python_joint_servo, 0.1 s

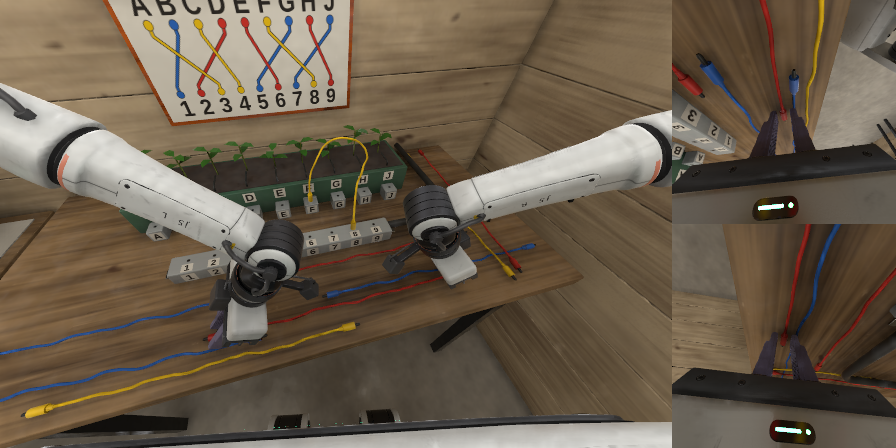R joints 107 34 -125 121 -100 90 -17, 388 -268 20, 11 -49 -87, 98 22 1, 24. L joints 108 15 -126 121 -77 88 19, 284 209 20, -12 56 -82, -98 -22 0, 23. Torso joints 316. Base. Camera 148 -4 464, 67 -3 -74, -5 -100 0
right.servo_j([1.873, 0.587, -2.187, 2.114, -1.746, 1.563, -0.294])
right.gripper.move(0.024)
left.servo_j([1.890, 0.266, -2.204, 2.120, -1.344, 1.531, 0.325])
left.gripper.move(0.023)
torso.move(0.316)
base.move(0.000, 0.000, 0.000)

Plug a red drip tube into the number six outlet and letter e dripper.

right.servo_j([1.868, 0.585, -2.188, 2.104, -1.742, 1.560, -0.302])
right.gripper.move(0.000)
left.servo_j([1.885, 0.271, -2.208, 2.118, -1.353, 1.522, 0.320])
left.gripper.move(0.000)
